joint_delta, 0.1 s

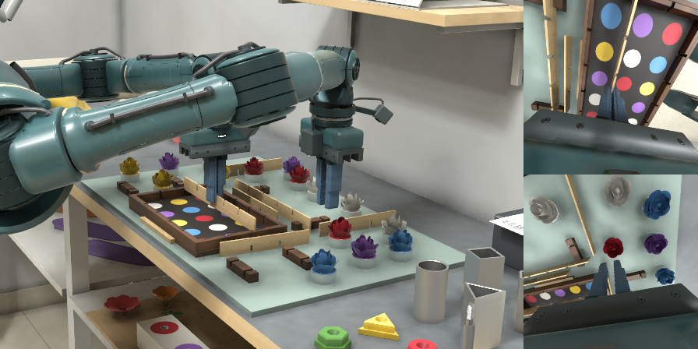R joints 110 27 -111 72 -69 85 -138, 559 -172 87, 0 0 -100, -3 -100 0, 13. L joints 88 15 -80 90 88 -99 -16, 456 12 56, 0 -1 -100, -100 -1 0, 2. Torso joints 249. Base. Camera -196 -1237 514, 49 82 -29, 86 -51 2

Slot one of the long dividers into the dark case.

L496501498501496504500498
